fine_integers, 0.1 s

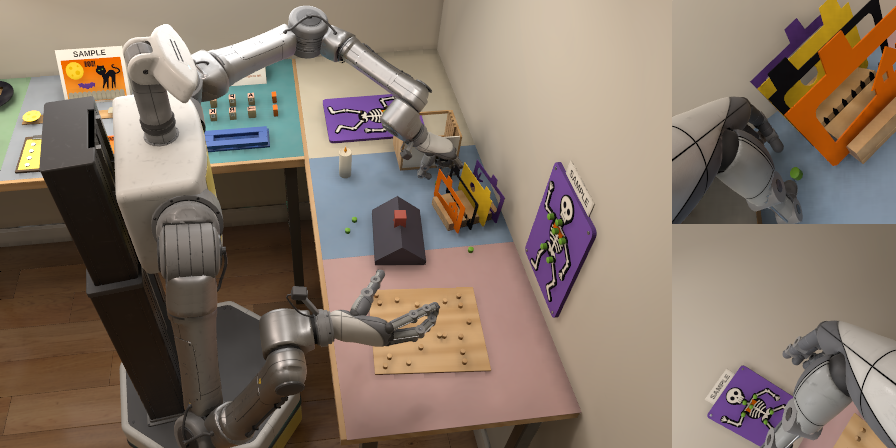R 434 -404 295, 84 54 3, 54 -84 0, 104, tips 9 -10 133, 25 112 135, 7 113 135, -11 113 131. L 726 109 27, 7 -1 -100, -98 16 -7, 23, tips 15 -23 122, 17 -78 124, 7 -47 80, -11 -44 71. Base. Camera 148 -1020 1233, 16 64 -75, 97 -25 0
43416,-40440,29460,-18712,-5485,-19201,10370,876,-995,13308,2490,11225,13492,654,11269,13534,-1139,11309,13134,72600,10890,2743,-20017,23585,-805,2348,1512,-2288,12232,1702,-7815,12355,703,-4697,7977,-1052,-4351,7096,0,0,0

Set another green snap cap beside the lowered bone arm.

43423,-40439,29459,-18698,-5495,-19214,10370,877,-993,13308,2491,11222,13493,655,11266,13535,-1140,11305,13136,72629,10956,2396,-20026,23564,-845,2405,1516,-2291,12251,1704,-7819,12352,704,-4698,7987,-1051,-4332,7062,-3,-4,2
